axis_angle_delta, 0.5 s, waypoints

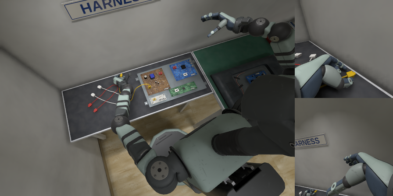R 480 -307 456, 36 80 -48, 93 -36 9, 81, tips 13 -10 103, 18 89 104, 3 90 105, -11 90 102. L 712 97 11, 57 -50 -65, -64 -77 3, 17, tips 13 -19 104, 13 -60 106, 5 -37 63, -8 -34 56. Base. Camera 163 221 985, 29 -19 -94, -53 -85 1

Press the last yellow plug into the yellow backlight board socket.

right position: 0.0 0.0 0.0; rotation: -0.89 -0.46 0.04 0.1
left position: 0.2 -0.4 0.2; rotation: -0.30 -0.28 -0.91 2.1; gripper: 1.7; thumb: 0.0 0.0 0.0; index: 0.0 -0.1 0.0; middle: 0.0 0.0 0.0; ring: 0.0 0.0 0.0
base: 0.0 0.0 0.0
